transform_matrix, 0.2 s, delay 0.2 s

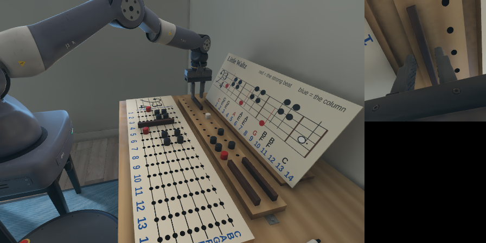R 660 283 43, 0 -1 -100, -100 0 0, 30. Base. Camera 359 -481 383, 25 83 -50, 96 -28 1
matrix: -0.002 -1.000 -0.002 0.660 -1.000 0.002 -0.006 0.283 0.006 0.002 -1.000 0.043; gripper: 0.030
base: 0.000 0.000 0.000

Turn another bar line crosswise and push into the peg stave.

matrix: -0.014 -1.000 0.000 0.661 -1.000 0.014 -0.004 0.285 0.004 0.000 -1.000 0.033
